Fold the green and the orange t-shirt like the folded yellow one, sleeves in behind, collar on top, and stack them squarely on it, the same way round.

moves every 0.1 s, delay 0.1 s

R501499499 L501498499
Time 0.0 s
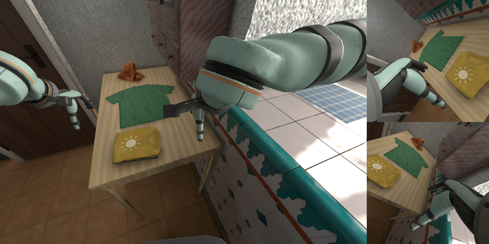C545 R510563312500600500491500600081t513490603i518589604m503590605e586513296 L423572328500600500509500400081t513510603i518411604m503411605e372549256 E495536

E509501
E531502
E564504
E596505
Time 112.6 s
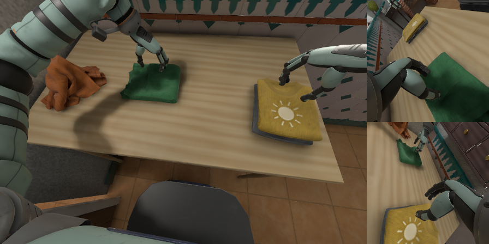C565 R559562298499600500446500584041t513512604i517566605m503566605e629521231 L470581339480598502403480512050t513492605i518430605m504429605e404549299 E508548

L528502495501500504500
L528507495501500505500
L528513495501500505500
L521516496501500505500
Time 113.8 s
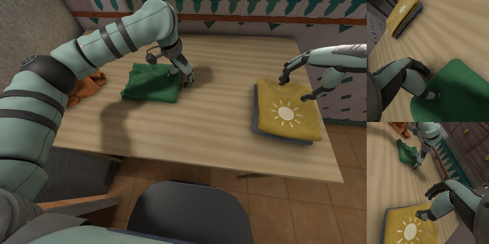C565 R559562298499600500446500584041t513512604i517566605m503566605e629521231 L491598337466594504407466512050t513492605i518430605m504429605e421556305 E508548

hold
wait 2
L498500499t500495500i500506500m500505500
L496501499
L496500499t500494500m500505500
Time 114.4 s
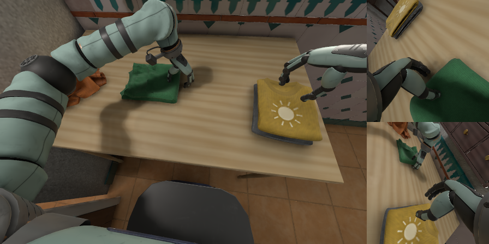C565 R559562298499600500446500584041t513512604i517566605m503566605e629521231 L491598337466594504407466512048t513491605i518431605m504430605e420556305 E508548

L496500500t500496500i500505500m500505500
L496500500t500496500i500504500m500505500
L496500499t500496500i500504500m500505500
L496500499t500496500i500504500m500505500
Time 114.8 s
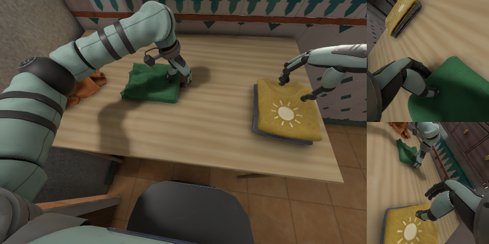C565 R559562298499600500446500584041t513512604i517566605m503566605e629521231 L489599337466594504407466512037t513486605i518437605m504436605e419557305 E508548

L496500499t500495500i500504500m500505500
L496499499t500495500i500504500m500505500
L496499500t500495500i500504500m500505500
L496500500t500495500i500504500m500505500
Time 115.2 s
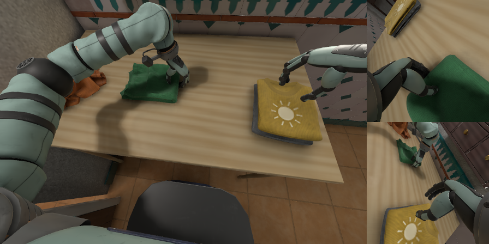C565 R559562298499600500446500584041t513512604i517566605m503566605e629521231 L488599337466594504407466512025t513480605i517442605m504443605e418557304 E508548

L496500500t500495500i500504500m500505500
L495500499t500495500i500504500m499505500
L495500499t500494500i500504500m499505500
L496500500t500494499i500505500m500506499
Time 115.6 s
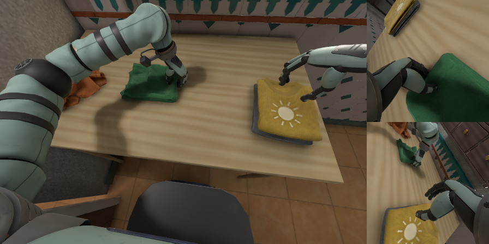C565 R559562298499600500446500584041t513512604i517566605m503566605e629521231 L486600337466594504407466512016t513476605i517446605m504448606e417557304 E508548

L496500500t500494499i500505500m500506499
L496500499t499494500i500505500m500506500
L496500499i500506500m500505500
Lt500493500i500506500m500506500
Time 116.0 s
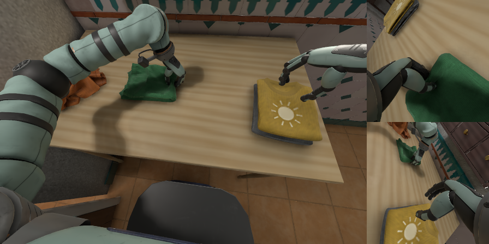C565 R559562298499600500446500584041t513512604i517566605m503566605e629521231 L485600337466594504407466512008t513472605i517451606m503453606e416557304 E508548

Lt500497499i500507499m500507499
Li500508498m500508498
Li500508498m501507498
Lt500491498i500503499m501503498
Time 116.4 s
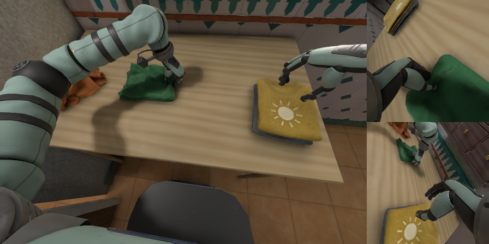C565 R559562298499600500446500584041t513512604i517566605m503566605e629521232 L484600337466594504407466512006t512475606i518455606m503457607e415557304 E508548

Lt502478493i499509496m501506496
Lt503466487i498516492m501509494
Lt505460480i497520488m501513492
Li498519489m501512493
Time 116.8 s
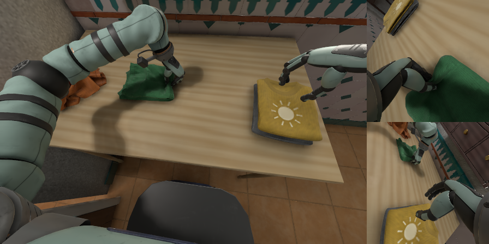C565 R559562298499600500446500584041t513512604i517566605m503566605e629521232 L484600337466594504407466512003t512474606i518459605m503459606e416557304 E508548

hold
hold
hold
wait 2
L498491500
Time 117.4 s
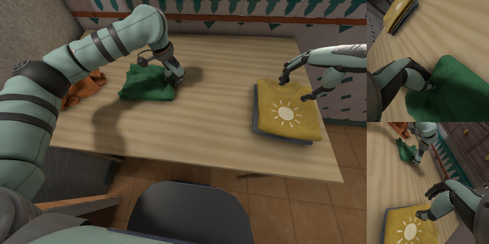C565 R559562298499600500446500584041t513512604i517566605m503566605e629521232 L484600337466594504407466512001t513472605i517458605m504458606e416557304 E508548

L497483500500500499500
L496478499500500498500
L495475499500500497500
L494474500500500497500
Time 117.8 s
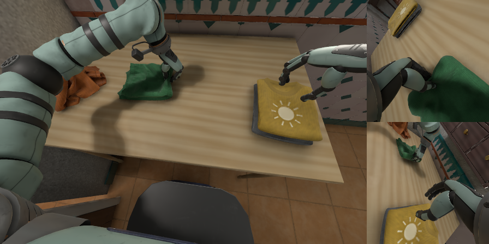C565 R559562298499600500446500584041t513512604i517566605m503566605e629521231 L483595337467594504406467512001t513471605i517458605m504458606e414554304 E508548

L492473500500500497500
L491472500499500496500
L490473499499500496500
L489475499499500496500
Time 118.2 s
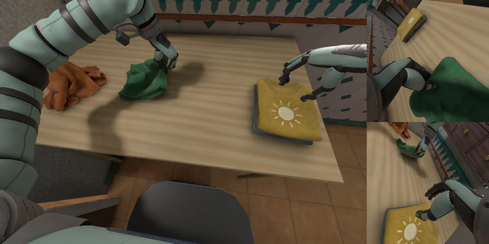C565 R559562298499600500446500584041t513512604i517566605m503566605e629521231 L480584338472596503405472512001t513471605i517457605m504458606e411549303 E508548

L488477499500500496500
L488479499500500497500
L490483499499500497500
L494490499
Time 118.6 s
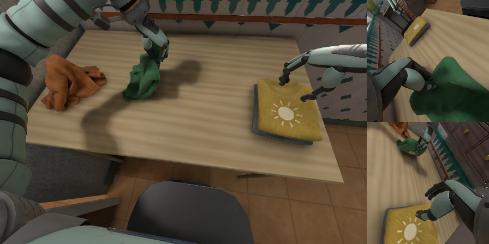C565 R559562298499600500446500584041t513512604i517566605m503566605e629521231 L475573338478598503403478513001t513471605i517457605m504458606e406544301 E508548

L498496499
hold
hold
hold
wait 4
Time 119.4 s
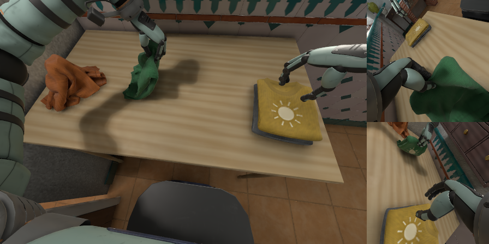C565 R559562298499600500446500584041t513512604i517566605m503566605e629521231 L475572338479598502403479513001t513471605i517457605m504458606e405543300 E508548

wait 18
L493492500500499498500
L486486500500498497500
R499498498 L482483499500497496500
L480482500500497495500
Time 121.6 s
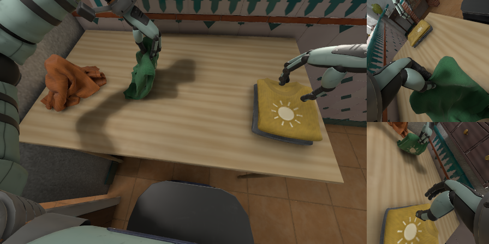C565 R559562298499600500446500584041t513512604i517566605m503566605e629521231 L471568338482598502402482511001t513471605i518457605m504458606e403542299 E508548

L479481500500497494500
L480481500499497495500
L482483500499497496500
L485485500500497496500
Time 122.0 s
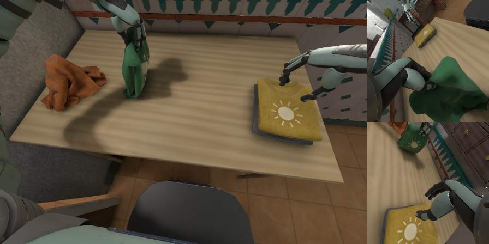C565 R559562298499600500446500584041t513512604i517566605m503566605e629521231 L463561338490600500401490506001t512471605i518457605m504458606e396540294 E508548

L491491499
L497496499
Lt505464481
hold
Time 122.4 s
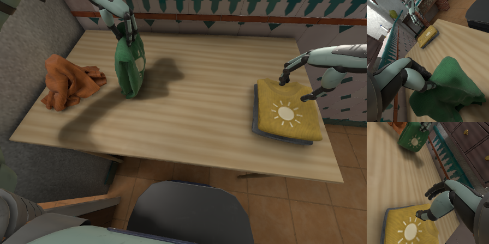C565 R559562298499600500446500584041t513512604i517566605m503566605e629521231 L459558339493600500400493504001t512471605i518457605m504458606e393538292 E508548

hold
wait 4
R500497499 L500496499
R500491498e500496502 L500490498e503496500
R500483497501500500500e499490501 L499483497e504488498
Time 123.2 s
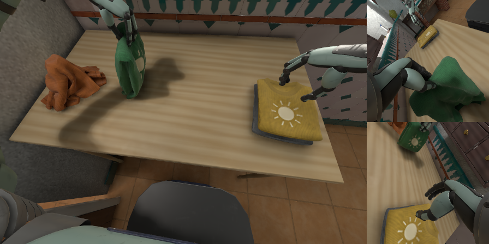C565 R559561298499600500446500584041t513512604i517566605m503566605e629521231 L459558339493600500400493504001t512471605i518457605m504458606e394538292 E508548

R499477497e499484500 L499476496501500500500e505479496
R499474497e498483502 L500473496e506476496
R500473499e498483502 L500472499e507476497
R500478500e498485502 L500478500e507480498
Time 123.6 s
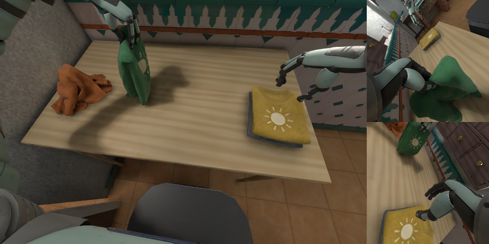C562 R559562302499600501446499584041t513512604i517566605m503566605e629524236 L460557343493600501400493504001t512471605i518457605m504458606e396539296 E508548

R500482500e499487502 L500483500e506483497
R500482499e499485501 L500482500e505481496
R500480499e498483500 L500480499e506480496
R500480498e498484501 L500480498e506481497
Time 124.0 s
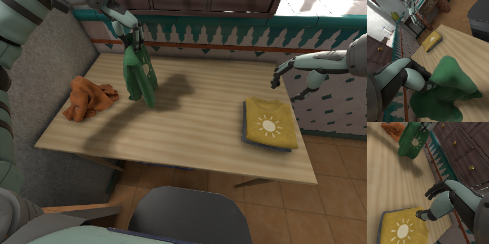C560 R560564308499600500446499584041t513512604i517566605m503566605e629528240 L461559349493600501400493504001t512471605i518457605m504458606e399540300 E508548

R500481499e498485501 L500480499e506481497
R500483500e498486502 L500483500e506483497
R500481500e498485502 L500481500e506481497
R500480500e498485502 L500481500e507481498
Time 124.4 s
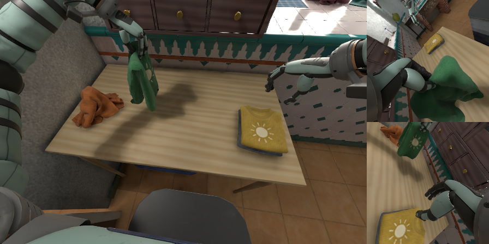C557 R561566313499600500446499584041t513512604i517566605m503566605e629530245 L462562354493600501400493505001t512471605i518457605m504458606e401541304 E508548

R500484500e498486502 L499484500e507483498
R499490500500500500500e498489502 L500490500500500500500e506488498
Re499498503 L500497500
hold
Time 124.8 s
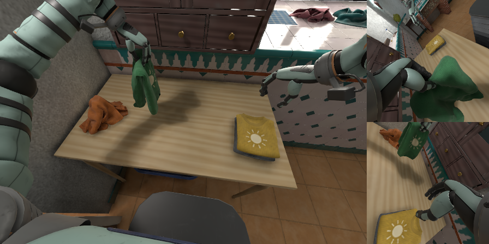C555 R562570320499600500446499584041t513512604i517566605m503566605e629535251 L463566361493600501400493505001t512471605i518457605m504458606e404545308 E508548

R500499500
hold
R500497498500500500500
hold
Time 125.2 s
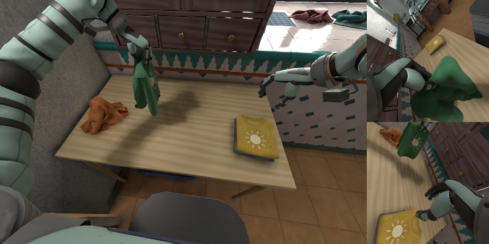C555 R562571320499600500446500584041t513512604i517566605m503566605e629536251 L463567361493600500400493505001t512471605i518457605m504458606e405545308 E508548

hold
hold
hold
hold
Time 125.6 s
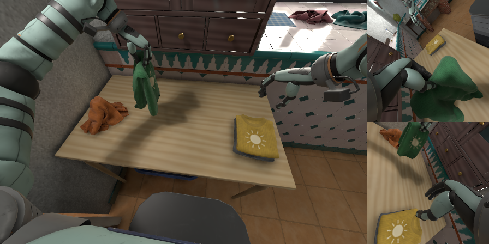C555 R562571320499600500446500584041t513512604i517566605m503566605e629536251 L463567361493600501400493505001t512471605i518457605m504458606e405545308 E508548

hold
hold
L501498497500497499500
L503498497500494499500
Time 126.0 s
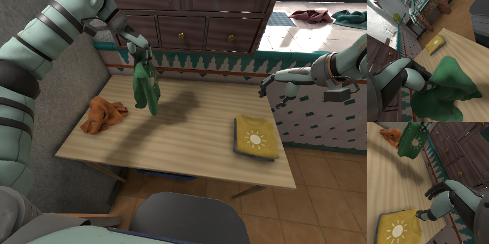C555 R562571320499600500446500584041t513512604i517566605m503566605e629536251 L463567361493600501400493505001t512471605i518457605m504458606e404545308 E508548

L504498498500492499500
L504498498500491499500
L504498497500491499500
L505499497500491499500
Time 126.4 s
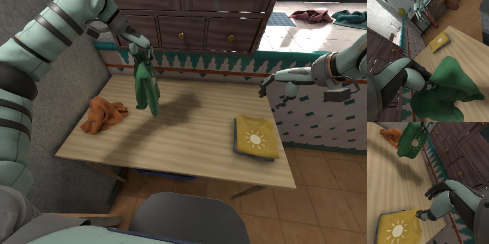C555 R562571320499600500446500584041t513512604i517566605m503566605e629536251 L465567360494600500400494494001t512471605i518457605m504458606e403546307 E508548

L506499497501490499500
L506498497501489499500
L506498497500489498500
L507498498500489498500
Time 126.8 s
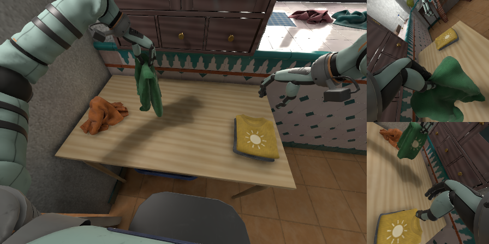C555 R562571320499600500446500584041t513512604i517566605m503566605e629536251 L467567360495600499402495481001t512471605i518457605m504458606e401546306 E508548

L507499498501488499500
L508499497501488499500
L508498497500488498500
L508498497500488498500
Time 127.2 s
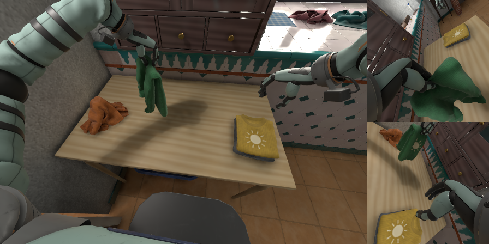C555 R562571320499600500446500584041t513512604i517566605m503566605e629536251 L471567359498600499408498462001t512471605i518457605m504458606e399545305 E508548

L509498497501487499500
L510498497501487499500
L510498497501488499500
L510498498501487499500
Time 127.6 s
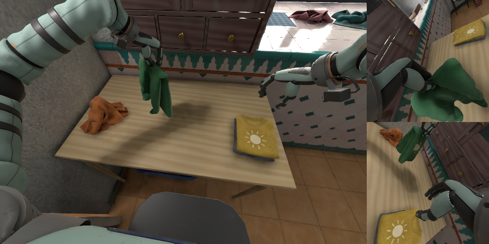C555 R562571320499600500446500584041t513512604i517566605m503566605e629536251 L474567359500600500416499446001t511471605i518458605m504457606e399544304 E508548

L510498498501487499500
L510498498501488499500
L511498499502488499500
L511498499502487499500
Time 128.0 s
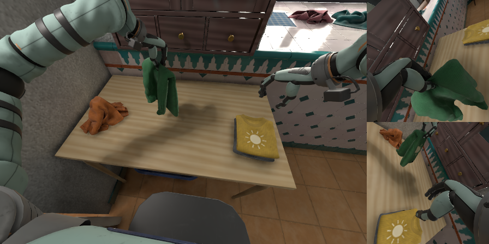C555 R562571320499600500446500584041t513512604i517566605m503566605e629536251 L480567358501600501429501430001t511471605i518458605m503457606e401542305 E508548

L511498499501487499500
L512498499501488499500
L512498500502488499500
L511499500502488499500
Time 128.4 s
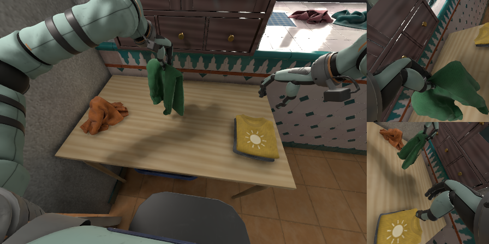C555 R562571320499600500446500584041t513512604i517566605m503566605e629536251 L485567358502600503443504418001t510471605i518458605m503457606e404540308 E508548

L511498500501489499500t507464482
L511498500501490499500
L511498501501490499500
L510498501502490500500
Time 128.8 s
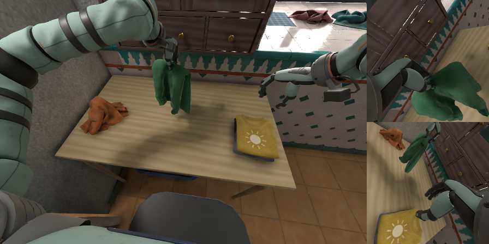C555 R562571320499600500446500584041t513512604i517566605m503566605e629536251 L490567359503600505458506409001t510470605i518458605m503456607e410538310 E508548

L509498500502491500500
L509498500501492499500
L508498501501492499500
L508498500501493500500
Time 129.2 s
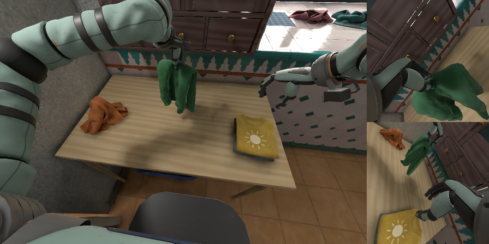C555 R562571320499600500446500584041t513512604i517566605m503566605e629536251 L494567360502600508470508405001t509470605i518458605m503456607e415536312 E508548

L504498499501496500500
L501499499
hold
hold
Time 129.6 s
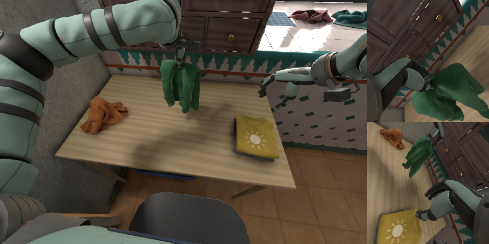C555 R562571320499600500446500584041t513512604i517566605m503566605e629536251 L497567361502600509478509403000t509470605i518458605m503456607e419535313 E508548

hold
hold
hold
hold
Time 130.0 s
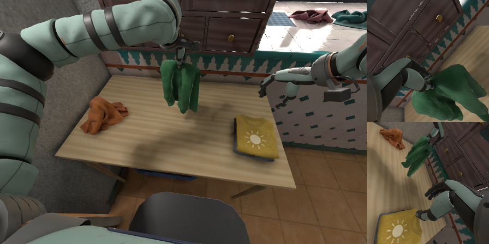C555 R562571320499600500446500584041t513512604i517566605m503566605e629536251 L497567361502600509478509403000t509470605i518458605m503456607e419535313 E508548

hold
hold
hold
hold
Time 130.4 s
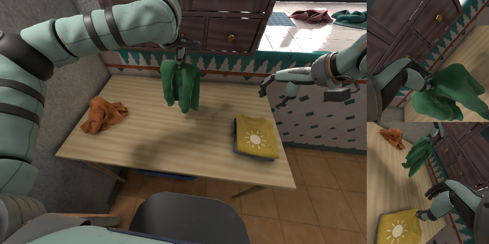C555 R562571320499600500446500584041t513512604i517566605m503566605e629536251 L497567361502600509477509403000t509470605i518458605m503456607e419535313 E508548

hold
hold
hold
hold
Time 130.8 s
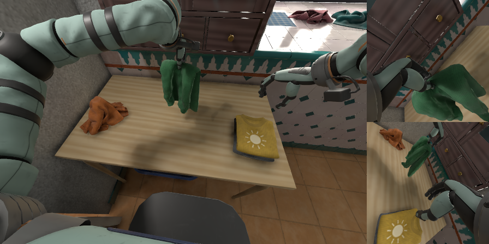C555 R562571320499600500446500584041t513512604i517566605m503566605e629536251 L497567361502600509477509403000t509470605i518458605m503456607e419535313 E508548

hold
hold
B500499500
B499492500
L500498499500499500500 B497482500
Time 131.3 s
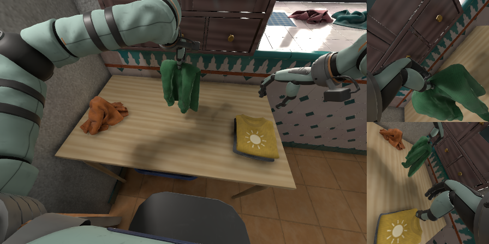C555 R562571320499600500446500584041t513512604i517566605m503566605e629536251 L497567361502600509477509403000t509470605i518458605m503456607e419535313 E508548

B495470500
B493460500
L506497496 B492451499
B490444499
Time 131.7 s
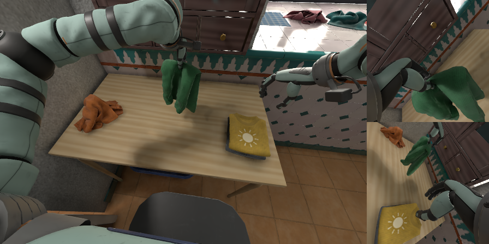C555 R563570319500600500446500584041t513512604i517566605m503566605e631535250 L498567360502600509478509403000t509470605i518458605m503456607e421535313 E508548

B490439500
B490437500
B489436499
B489438499
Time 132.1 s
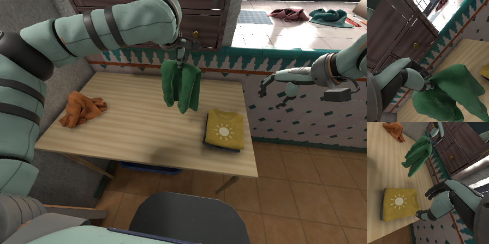C555 R562571320499600500446500584041t513512604i517566605m503566605e629536251 L497567361502600509478509403000t509470605i518458605m503456607e419535314 E508548

B490442500
B492448500
B493456499
B494465499
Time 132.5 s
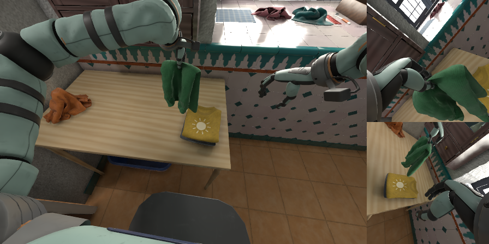C555 R562571320499600500446499584041t513512604i517566605m503566605e628536252 L496567361502600509478509403000t509470605i518458605m503456607e417535314 E508548

B496476500
B498487500
hold
hold
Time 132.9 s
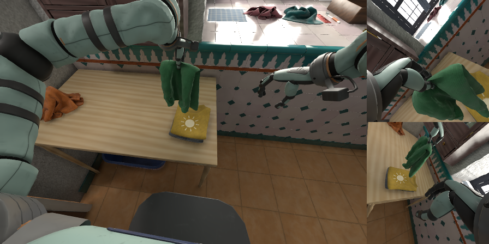C555 R561571320499600500446499584041t513512604i517566605m503566605e627536252 L496567361502600509478509403000t509470605i518458605m503456607e416535314 E508548

hold
hold
L503497498500500500500
hold
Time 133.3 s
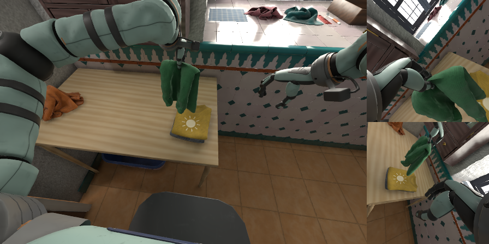C555 R562570320499600500446500584041t513512604i517566605m503566605e630536251 L497567360502600509478509403000t509470605i518458605m503456607e420535313 E508548

hold
L498499499
hold
hold
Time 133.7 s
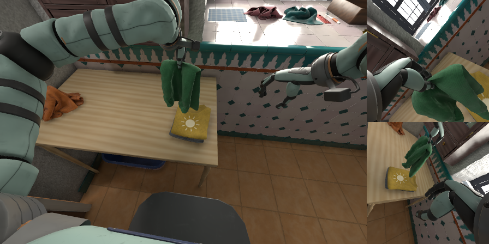C555 R562571320499600500446500584041t513512604i517566605m503566605e629536251 L497567361502600509478509403000t509470605i518458605m503456607e419535314 E508548

hold
hold
hold
hold
